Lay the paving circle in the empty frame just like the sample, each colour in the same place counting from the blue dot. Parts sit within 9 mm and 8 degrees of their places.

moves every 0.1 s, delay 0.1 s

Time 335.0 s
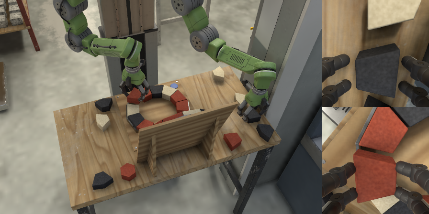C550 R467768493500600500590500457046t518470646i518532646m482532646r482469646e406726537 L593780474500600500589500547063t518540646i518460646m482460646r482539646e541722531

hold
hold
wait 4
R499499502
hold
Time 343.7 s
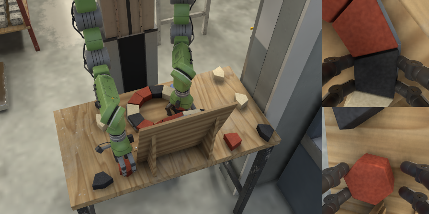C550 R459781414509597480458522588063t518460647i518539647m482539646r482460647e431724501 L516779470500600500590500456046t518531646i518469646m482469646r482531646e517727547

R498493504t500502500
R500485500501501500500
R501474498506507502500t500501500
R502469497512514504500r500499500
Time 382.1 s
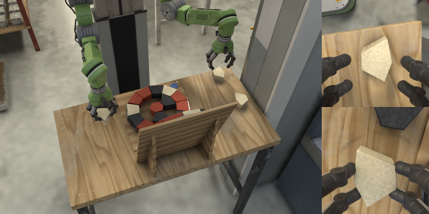C550 R438768468500600500586500550043t518471646i518530646m482525645r482474645e418723540 L565767539500600500599500516060t518538647i518462647m482462646r482538647e510724590

R564492506500486500500
R567496507500485500500
R565499507500486499500
R560501507500487499500
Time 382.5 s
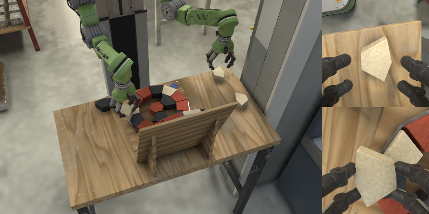C550 R465766470499600500574501567043t518471646i518530646m482525645r482474645e429720534 L565767539500600500599500516060t518538647i518462647m482462646r482538647e510724590

R547501506500490499500
R528501504500494499500
R512500502500497499500
hold
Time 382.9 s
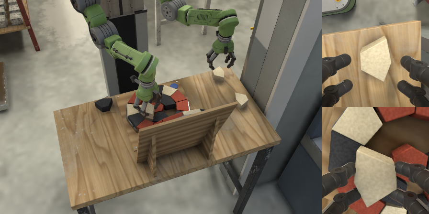C550 R483767472499600500566500575043t518471646i518530646m482525645r482474645e436717532 L565768539500600500599500516060t518538647i518462647m482462646r482538647e510724590

R499498500
hold
hold
hold
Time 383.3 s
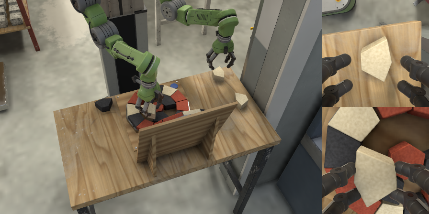C550 R483767472500600500565500576043t518471646i518530646m482525645r482474645e436717531 L565767539500600500599500516060t518538647i518462647m482462646r482538647e510724590

hold
R498499500
hold
hold
hold
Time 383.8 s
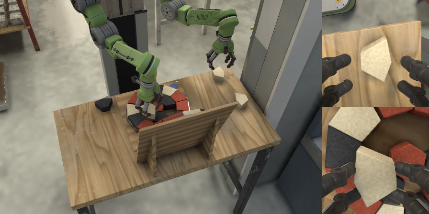C550 R483767471500600500565500576043t518471646i518530646m482525645r482474645e436717531 L565767539500600500599500516060t518538647i518462647m482462646r482538647e510724590

R499498502497503502500 L499505500
R499498504494507505500 L500512499
R499498505492510507500 L500517498
R498498505491510507500 L500518499
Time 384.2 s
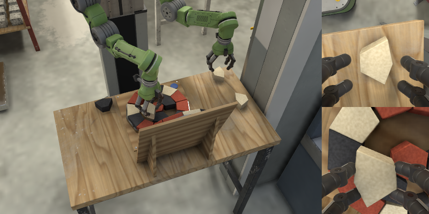C550 R483767472493600493571509569043t518471646i518530646m482525645r482474645e437718534 L565772538500600500599500516060t518538647i518462647m482462646r482538647e510726590

R498500505493508505500 L499517500
R499501503495506504500i500469488m500478492r500523492 L499515500
R499501502 L498511500
R499501501 L499507500
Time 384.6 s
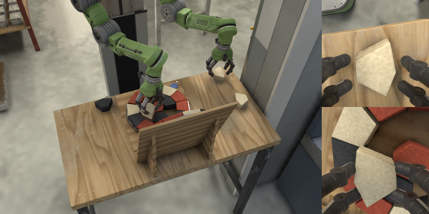C550 R482768473486598486576519562043t518471646i518530646m482525645r482474645e438719536 L565779538500600500599500516060t518538647i518462647m482462646r482538647e510727591

R499504501 L499503501
R499506501
R501504500500498500500
R503501500500495500500
